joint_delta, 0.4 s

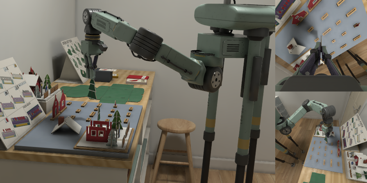R joints -29 113 76 98 -115 -99 -13, 658 -206 213, 0 -1 -100, -88 -48 0, 2. Torso joints 618. Base. Camera 958 1400 516, -30 -93 -22, -95 29 5

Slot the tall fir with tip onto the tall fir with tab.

R377517472535472493401498 B500500500
